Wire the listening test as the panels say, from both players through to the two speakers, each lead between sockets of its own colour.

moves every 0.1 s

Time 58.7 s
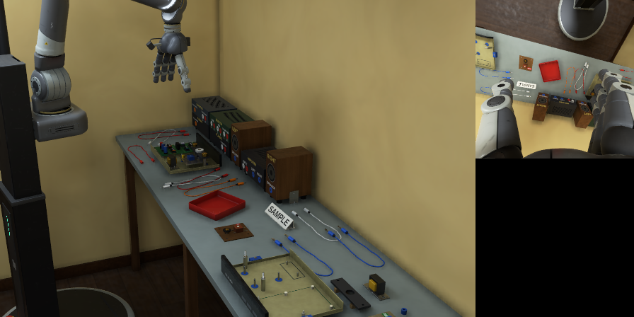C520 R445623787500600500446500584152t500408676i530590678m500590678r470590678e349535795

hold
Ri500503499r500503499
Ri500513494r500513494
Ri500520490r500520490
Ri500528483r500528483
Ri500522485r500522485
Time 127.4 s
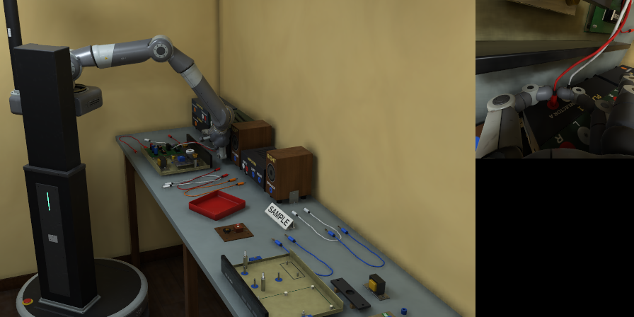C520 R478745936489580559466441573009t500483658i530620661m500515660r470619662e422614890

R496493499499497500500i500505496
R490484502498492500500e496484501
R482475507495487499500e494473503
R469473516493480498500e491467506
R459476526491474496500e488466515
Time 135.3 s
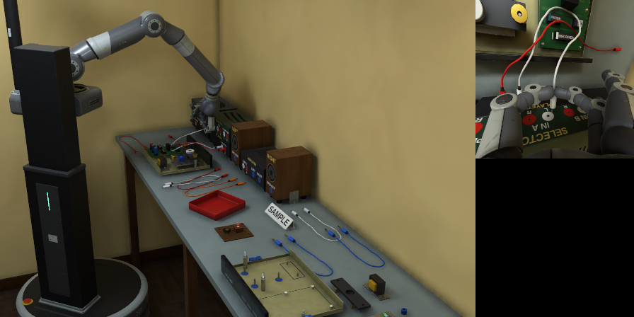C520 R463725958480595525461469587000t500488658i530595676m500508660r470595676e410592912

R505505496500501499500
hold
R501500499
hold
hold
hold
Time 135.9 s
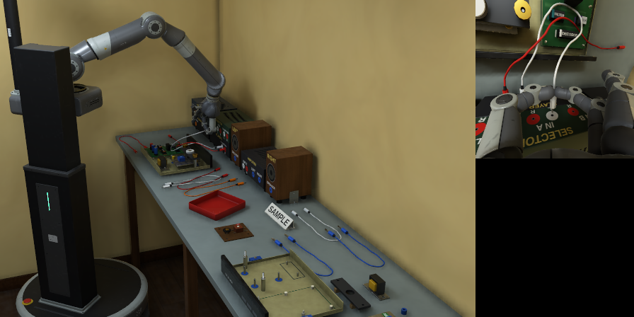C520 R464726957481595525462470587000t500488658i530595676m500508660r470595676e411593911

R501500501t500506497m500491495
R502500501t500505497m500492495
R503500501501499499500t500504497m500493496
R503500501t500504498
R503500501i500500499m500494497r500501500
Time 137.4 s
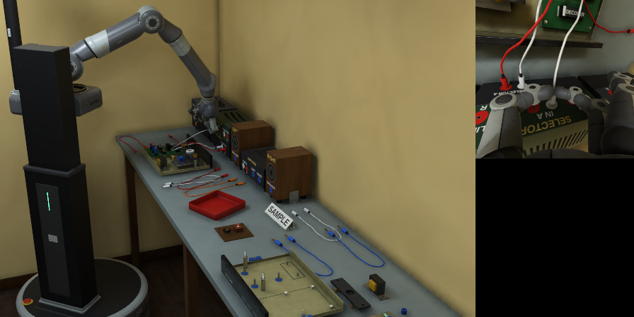C520 R468725959502594535459469586000t500487659i530604672m500509661r470604672e410586904

R506498502
R508498503
R509498504
R509498504
R510497504
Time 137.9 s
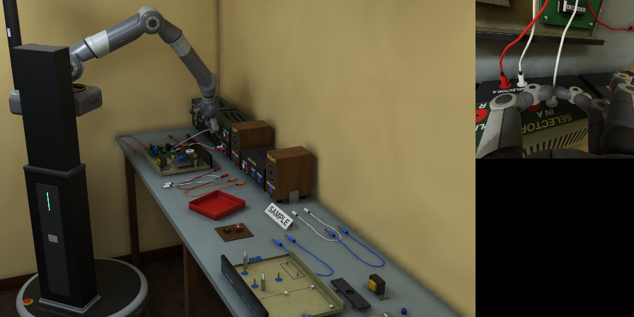C520 R469725959502594535459469586000t500486659i530604671m500509661r470604672e410587904

R512497504
R514496505
R516496506
R518495507
R502502501500500500500
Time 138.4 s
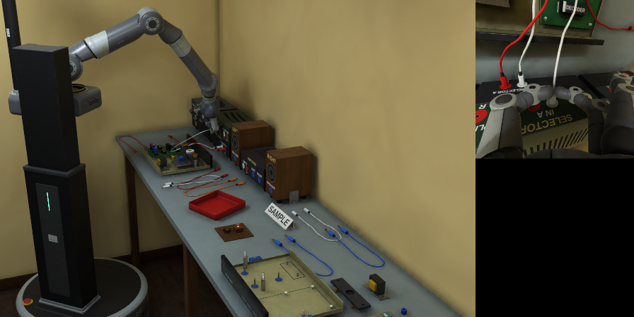C520 R469725959501594534460469586000t500487659i530604671m500509661r470604672e411588905

hold
hold
hold
hold
hold
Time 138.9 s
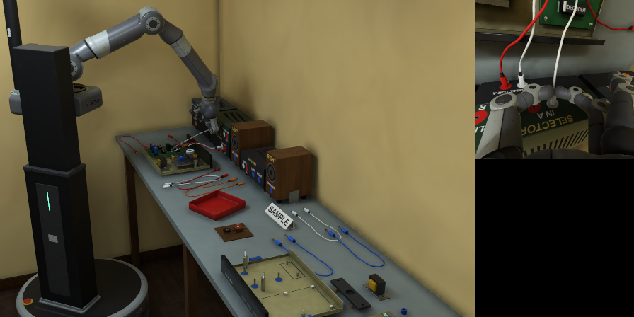C520 R469726959501594534460469586000t500487658i530604672m500509661r470604672e411587905

R500500500i500501499r500501499
R498500500t500502498i500504498m500497498r500504498
R497500499t500498499i500512492m500502499r500512492
R497500499t500494499i500517488m500507499r500517488
R495498499500499500500t500494500i500515488m500508500r500515488
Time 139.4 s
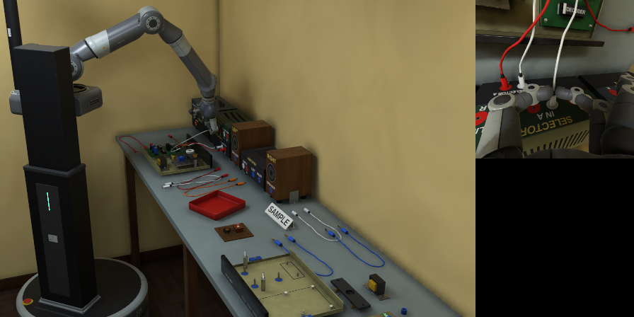C520 R468726959501594534459469586005t500484658i530618663m500513659r470618663e410587904

R493494499499497500500t500495500i500510492r500510492
R484488500498492501500
R474484504497486501500
R464487515496478500500
R458493527495472499500
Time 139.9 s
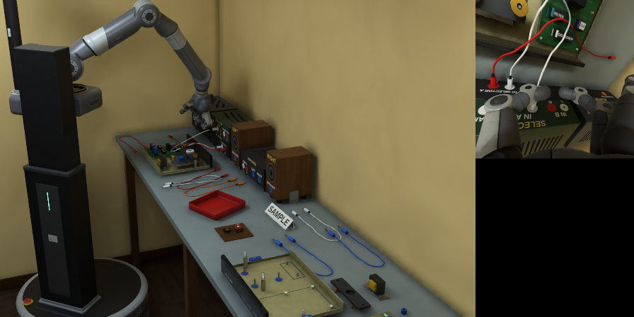C520 R455720963493595529438473573013t500481658i530625657m500517660r470625657e406580906

R458501537494468499500
R461508541494466499500
R465513543494466498500
R469516544495467497500e488518543
R470518544496467496500
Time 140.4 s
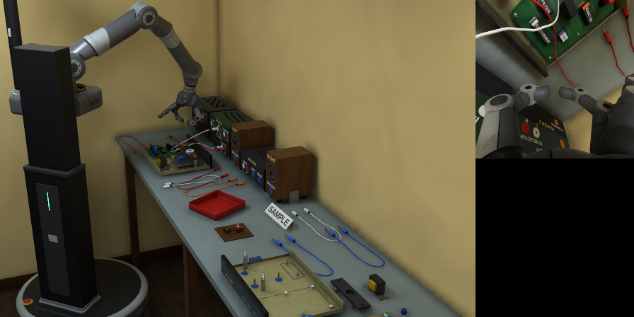C520 R435726985484598511404482523013t500481658i530625657m500517660r470625657e400585925

R471520544496467495500
R473522544497468495500
R474524544497469495500
R476524541498472496500
R478522537499476496500
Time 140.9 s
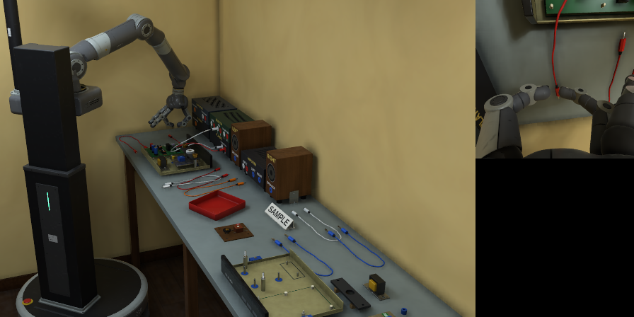C520 R421738999490599497406490467013t500481658i530625657m500517660r470625657e392600946

R484518527500482497500
R489514519501488498500
R494510511501493498500
R496506505501496499500
R499502502
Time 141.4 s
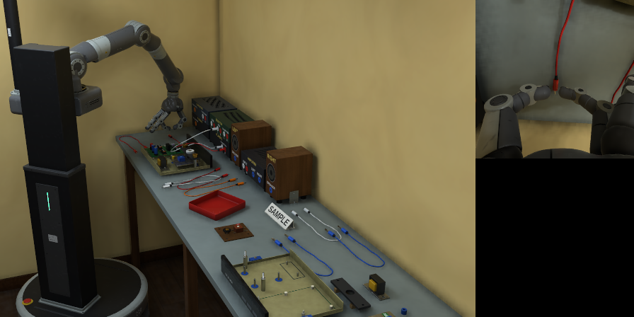C520 R416744999493600496414493450013t500481658i530625657m500517660r470625657e388609953

hold
R501499500500500500500
hold
hold
R500502497
R499505495
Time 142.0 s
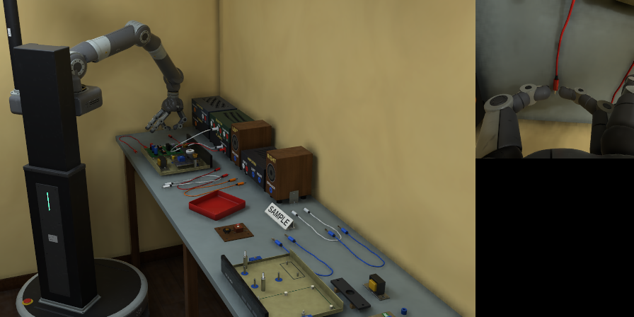C520 R416745999494600496414493450013t500481658i530625657m500517660r470625657e388609953

R499510494
R499515494
R499519495500501499500
R499518497t500505500m500496500
R499513498t500506500m500495500
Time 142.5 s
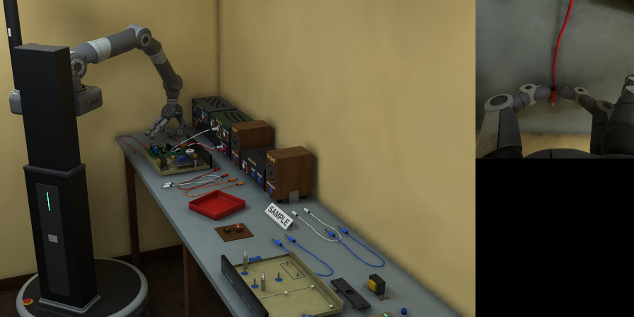C520 R416753999494600496413493451012t500481658i530625657m500517660r470625657e388613953

R500508499m500495500
Rt500504500m500495500
Rt500503500m500495500
Rt500503500m500495500
Rt500501500m500499500
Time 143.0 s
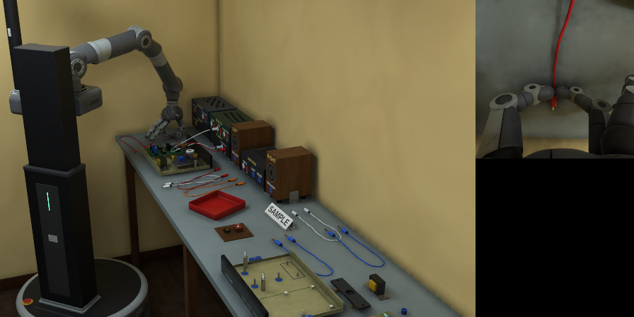C520 R416755999494600497413493451000t500487658i530625657m500510661r470625657e389614953

Rt500501498i500498502m500496497r500498501
R500498500t500502498i500495504m500495496r500495504
R500494500t500503498i500494505m500494497r500493506
R500489500i500495504r500494505
R500485500t500504498i500492506m500494497r500493506
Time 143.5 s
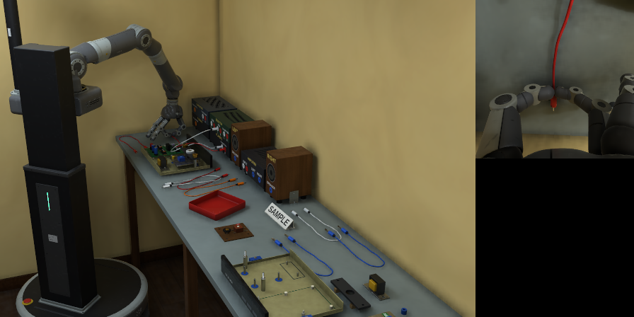C520 R416752999495600497413494451000t500487658i530619661m500509660r470618662e389612953

R499484500i500492506m500493496r500492506
R500486500t500505498i500492506m500492496r500492505
R500491500t500505497i500492505m500491495
R500496500t500506497i500493504r500494504
Ri500494504m500490494r500492505
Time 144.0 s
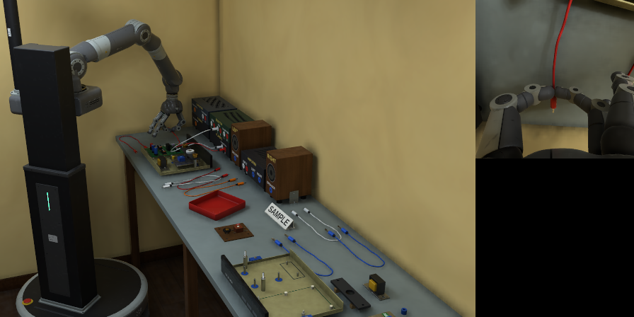C520 R416746999494600497413494451000t500487658i530607670m500509660r470608669e388607952

Rt500507496i500493504m500489493r500492505
Ri500493504m500488493
R500499499r500495502
R501496498i500496502r500496502
R503490496500502501500
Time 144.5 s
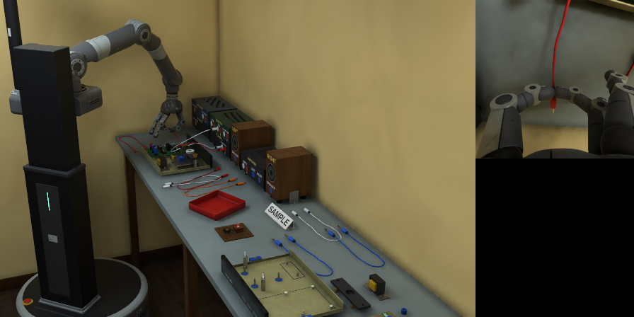C520 R416745999494600497413493451000t500487658i530599674m500509660r470598675e388607952

R507479492499505501500i500497501r500496502
R511468487499507501500
R515457480499512502500i500497501
R518450475499517503500e502462478
R520448473499520503500
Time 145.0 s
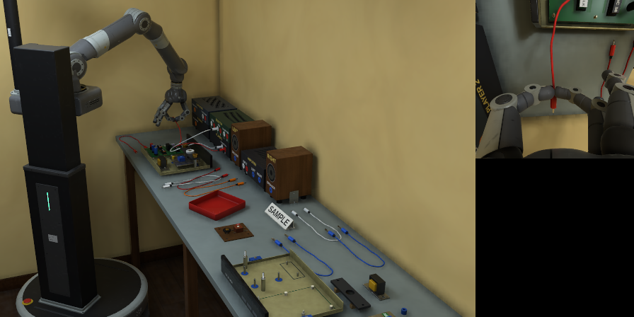C520 R423726999491600497406491468000t500487658i530595676m500509660r470595676e390591943

R520449472499523504500
R523452469499526505500
R525457466499529505500
R527466464500531506500
R529475462501532506500
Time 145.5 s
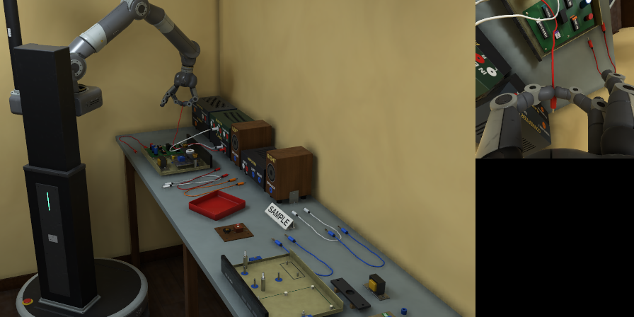C520 R435702986483598504403483518000t500487658i530595676m500508660r470595676e391575927

R531490459501533505500
R532503459502534505500
R532516460502532504500
R532527461502530503500
R531536464503527503500e522520483
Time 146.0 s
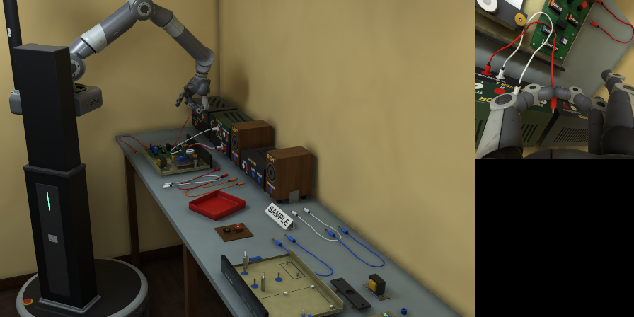C520 R453706965482597519434474570000t500487658i530595676m500508660r470595676e400575914

R530539466503523502500
R526537471502517501500
R521532476502513500500
R515524483501508499500
R511517489501505499500
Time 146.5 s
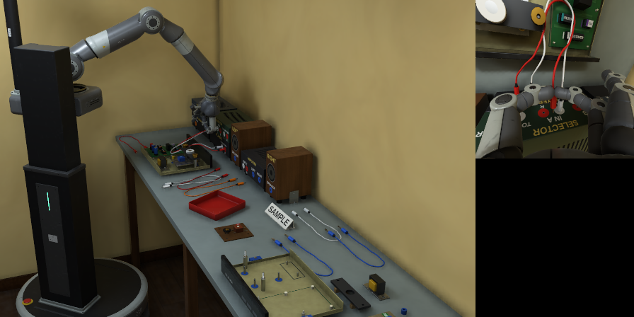C520 R466724950486595527459469586000t500487658i530595676m500508660r470595676e410588906

R507510494
R503506497500501499500
R501502499
hold
hold
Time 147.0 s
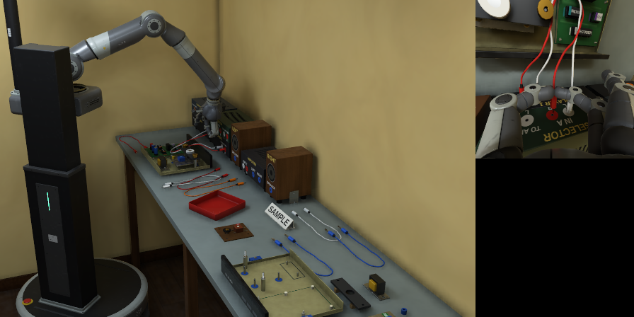C520 R468727949487595528461469587000t500487658i530595676m500508660r470595676e412590905

R501500500500501500500t500506497m500490495
R503501501t500505497m500492495
R504501501500501500500t500504498m500493496
R504501502
R504501502m500494497
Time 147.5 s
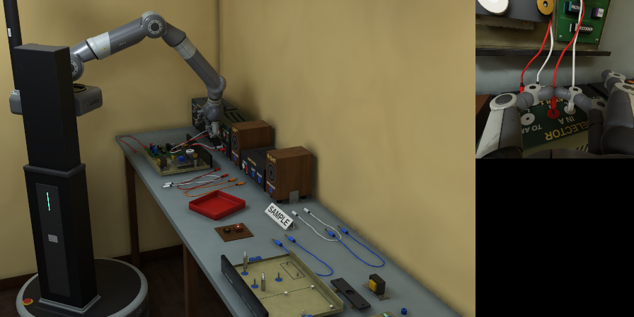C520 R470727949488595528463469588000t500487658i530595676m500508660r470595676e412592905

R503501502i500502499r500502499
R503500501500500498500t500503498i500503499m500495497r500503498
R502498500501500497500i500504498r500505498
R502495500502500496500i500505498r500505498
R502495500502500495500i500504498r500504498
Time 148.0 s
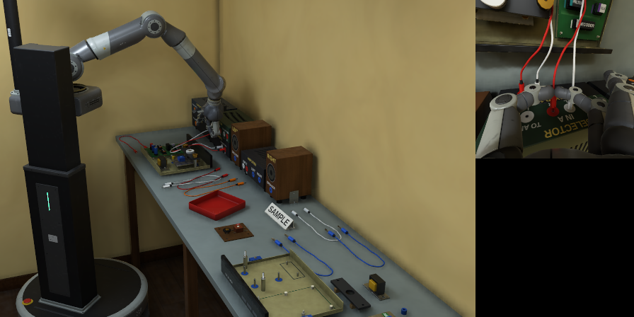C520 R470727949491595530462469587000t500487658i530599674m500509661r470600674e412591905

R502494500502501495500i500504498r500503498
R501495501502501495500i500503498
R502496501503500495500r500503498
R504497501503500494500i500502499
R506498502502500494500
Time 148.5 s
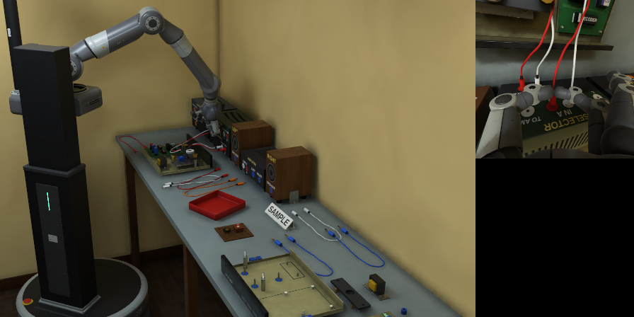C520 R471726949500594534460469586000t500486659i530603672m500509660r470603672e411586900

R507498503
R506498503501500499500
R508497503
R510496504
R511496505
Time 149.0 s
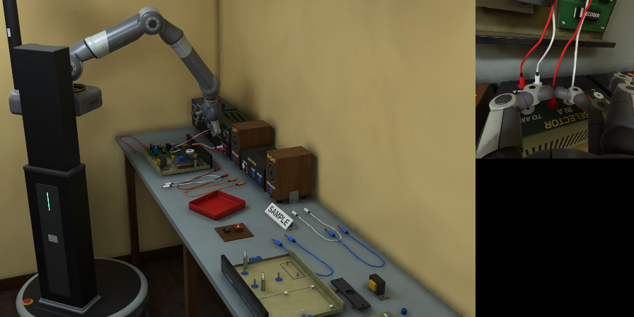C520 R472726950502594535459469586000t500486659i530604672m500509660r470604671e412587900

R513497506
R513497505
R514496505
R517496506
R519495507
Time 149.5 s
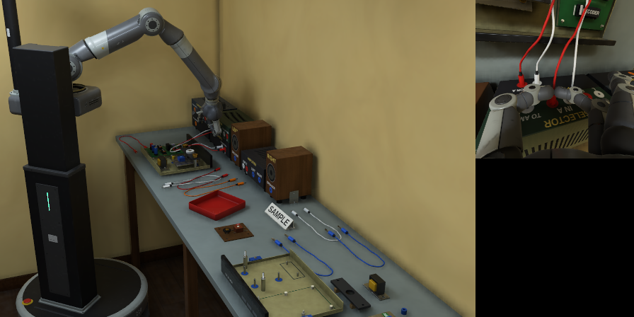C520 R473726950501594535460469586000t500486658i530604672m500509660r470604671e412588901

R502502501500500500500
hold
hold
hold
hold
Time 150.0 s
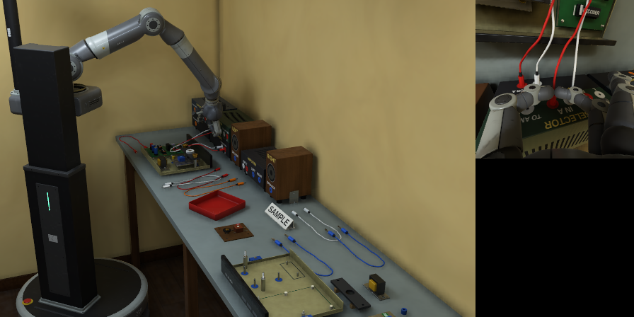C520 R473726950501594534460469586000t500487658i530604672m500509660r470604671e412588900

hold
R500500500i500501499m500495498r500501500
R498500499t500502499i500504498m500497498r500504498
Rt500498499i500512492m500502499r500512493
R498500499t500495500i500517488m500507500r500516489
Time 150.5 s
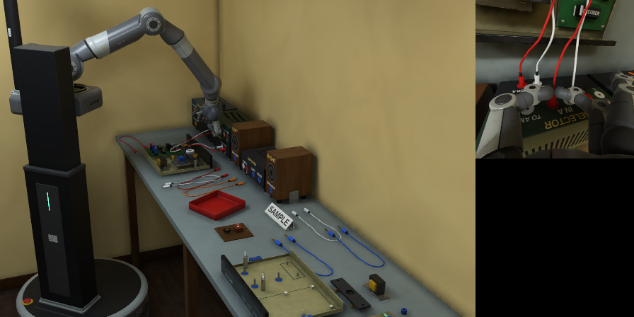C520 R473726950501594535460469586000t500486658i530609669m500509660r470609669e412587900

R498497497t500494500i500515488m500508500r500514490
R500494492i500510492
R504491480499500500500r500505495
R507490467498499501500
R511494451496499501500r500504496
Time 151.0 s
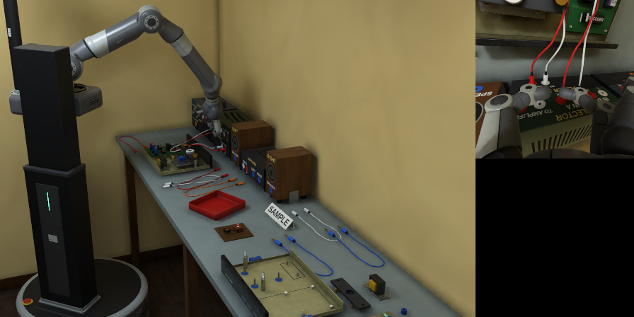C520 R474723942500594533460470586013t500481658i530625657m500517660r470621660e411584896

R514501439494499501500r500503497
R515506435494498501500r500503497
R515510436494498502500
R516514436493499501500r500503497
R517517438493499501500r500503497e510521487
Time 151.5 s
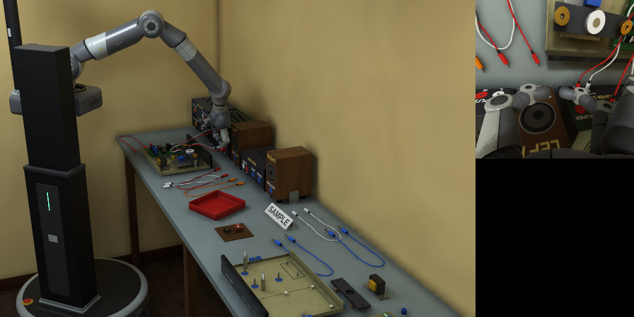C520 R482727907498597522458479588013t500481658i530625657m500517660r470619662e415589884

R517521439493499501500r500503497e511526487
R517523440493499501500r500503497e511529485
R516524445494499501500r500503497e511532485
R515524454495499500500
R512521466
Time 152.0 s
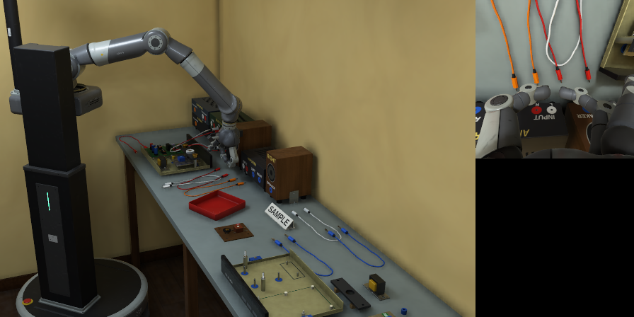C520 R491739876495599512456487589014t500480658i530625657m500517660r470616664e421606876

R508516477498500499500
R505510487498500500500r500506495
R503505494
R502502498
Rr500505496
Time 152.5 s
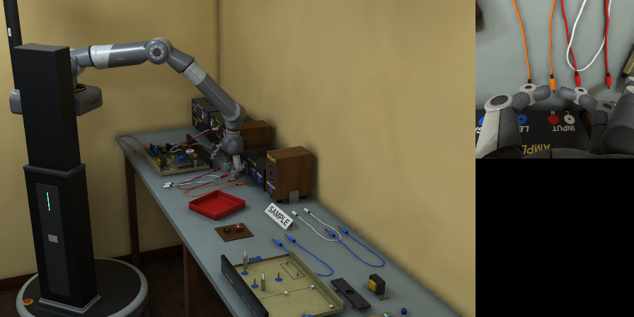C520 R494744868495599509456489589014t500480658i530625657m500517660r470618663e422613873

Rr500505496
Rr500505496
Rr500504496
hold
R499500500
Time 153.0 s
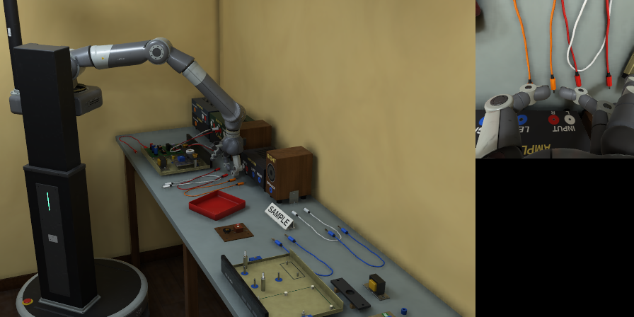C520 R494744868495599509456490589014t500480658i530625657m500517660r470623658e422613873

R497502499
R495507498
R495513497500500499500
R495517498
R496518499
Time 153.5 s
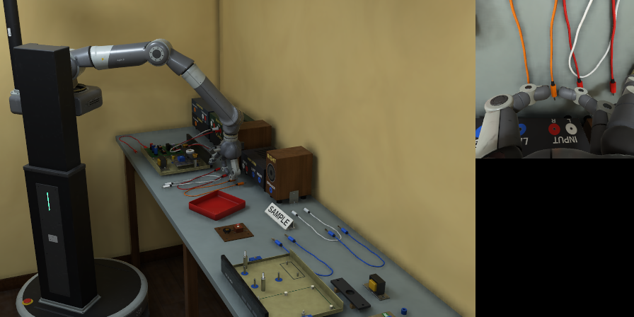C520 R492750867496599509456490589014t500480658i530625657m500517660r470624657e422615872

R498515499t500505500m500495500
R499511499
R500506500m500495500
Rt500504500m500495500
Rt500503500m500495500
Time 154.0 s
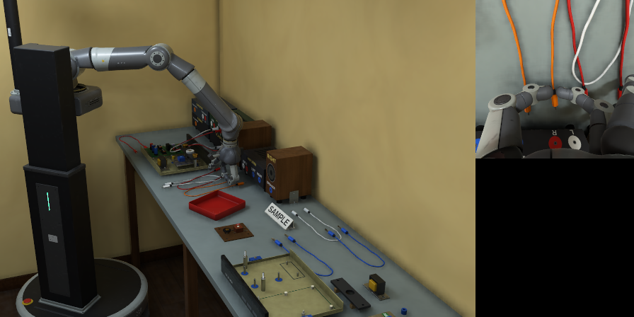C520 R492755867496599509456490589003t500485658i530625657m500512660r470624657e423619872

Rt500504500m500495500
R500499500t500501500m500499500
R500498500t500501499i500499501m500497498r500499501
R500496500t500502498i500494505m500495497r500495505
R500492500t500503498i500493506m500494497r500493506
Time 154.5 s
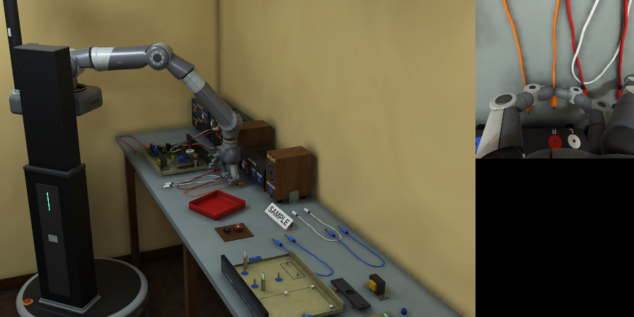C520 R492754867496599509456490589000t500487658i530623658m500509660r470624658e423618872

R500487500t500504498i500492506m500493497r500493506
R500483500i500492506m500493496r500494505
R499484500t500505497i500492506m500492495r500492506
R500488500i500492505m500491495
R499494500t500506497i500492505
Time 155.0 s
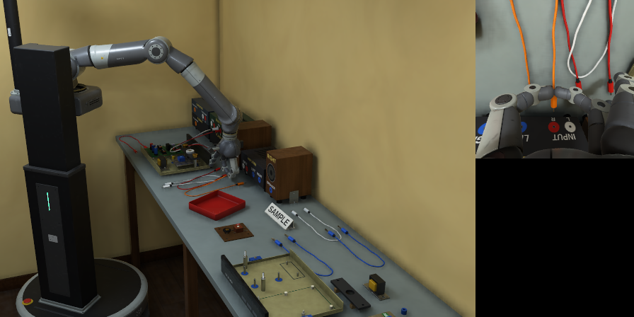C520 R492747867496599509456490589000t500487658i530611668m500509660r470612667e422612872

R500497500i500492505m500490494r500495503
Ri500492505r500494504
Rt500506496i500492504r500493504
Ri500494503r500494503
R500496500i500495502r500496502
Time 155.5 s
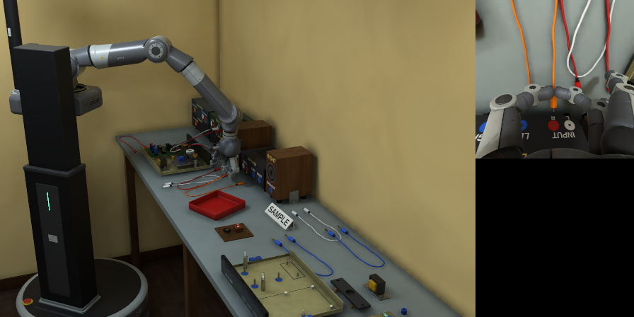C520 R492746867496599509456490589000t500487658i530599674m500509660r470603672e422611872

R500488500i500496502r500495502
R502474500m500489494r500495503
R504459499
R508444497500501500500t500507496m500489493r500495502
R510433497m500488493r500498500e489465506
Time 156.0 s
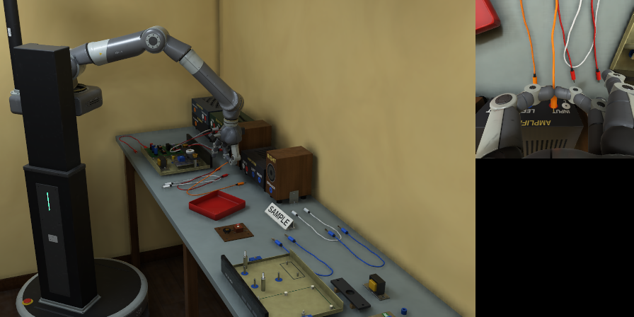C520 R494728867497600509456490589000t500487658i530595676m500509660r470597676e419599872

R512429496499502500500r500499500
R514427497499502499500r500499500
R514427496499502498500
R513427496499502496500
R513428497498502494500
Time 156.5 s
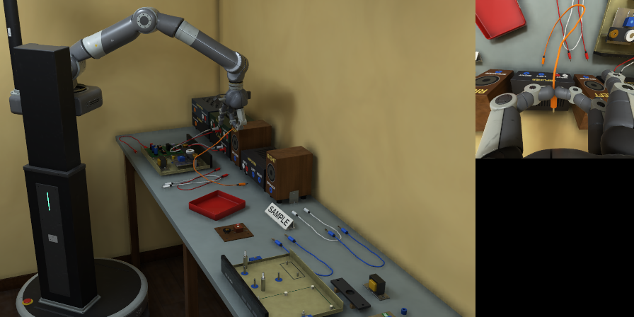C520 R501688864502600508459494591000t500487658i530595676m500509660r470594676e410580875

R512428497498502492500
R512428497498502490500
R512428496498502488500
R511429497498502489500
R510428497499501490500
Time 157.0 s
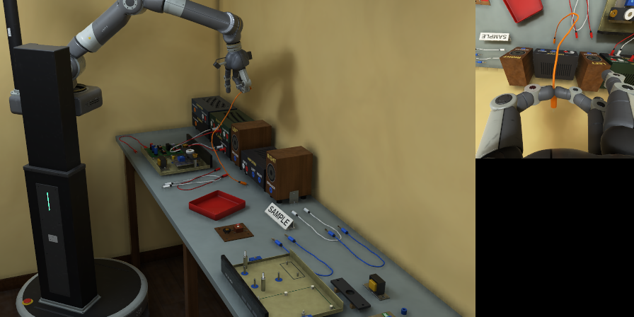C520 R508649862521598504462505593000t500487658i530595676m500509660r470594676e398563876

R507428498499500492500
R503428498499500494500
R497432498499500496500
R490438496
R484450493
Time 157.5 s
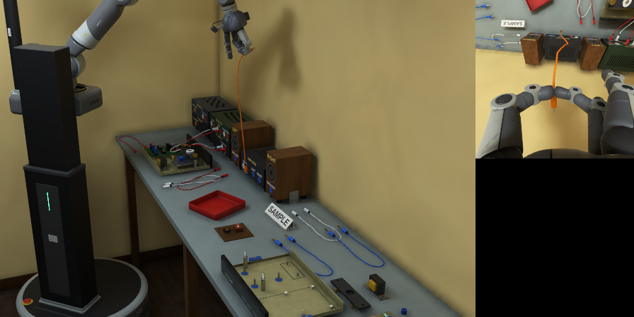C520 R508610861531595502463510592000t500487658i530595676m500509660r470594676e390555876

R478466490
R474481491499500501500
R471493494499500503500
R470499499500500505500
R470501503501501507500
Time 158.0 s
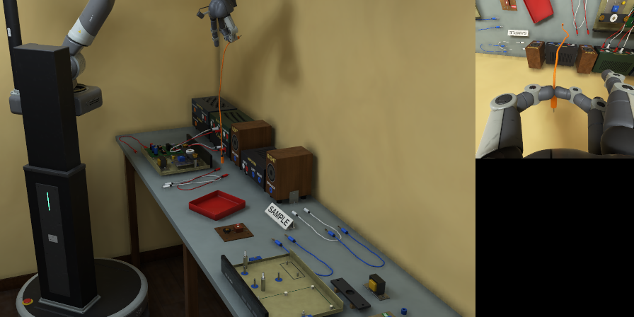C520 R494600857528596501463509592000t500487658i530595676m500509660r470594676e379547876

R467500508502501509500
R465500514502501512500
R463499519502500513500
R462500523502500513500
R460500529502500512500
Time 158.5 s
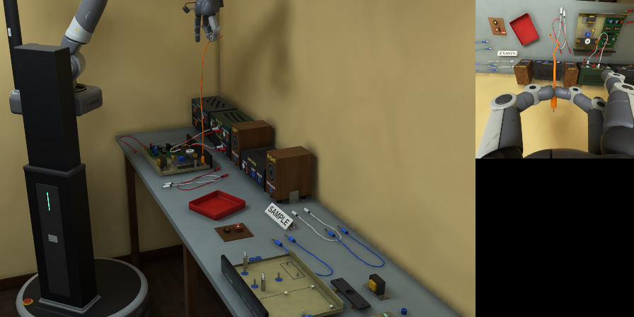C520 R474600865509599505463499593000t500487658i530595676m500509660r470594676e371543878

R458500534501500510500
R460500541501500507500
R465500549501500505500
R469499556
R472500562
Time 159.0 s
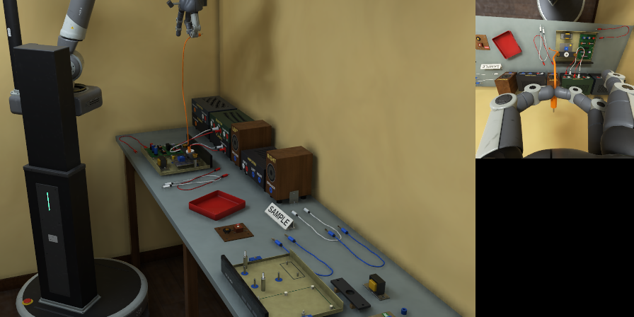C520 R453600889499600506464494593000t500487658i530595676m500509660r470594676e356536883

R474500566
R474499567
R474499568
R473500568
R473500567
